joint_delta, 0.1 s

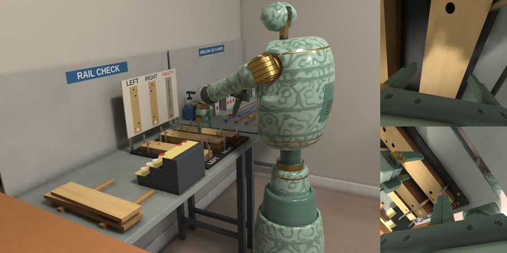R joints 49 56 -62 132 87 -84 119, 365 -147 144, 19 40 -90, -40 -80 -44, 0. L joints 68 -5 -81 53 93 -100 89, 503 -41 55, 0 0 -100, 1 -100 0, 110. Torso joints 408. Base. Camera -456 1500 623, 54 -79 -29, -83 -55 -6

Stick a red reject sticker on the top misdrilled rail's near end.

R511419462508454446596500 L533547514593559428566501
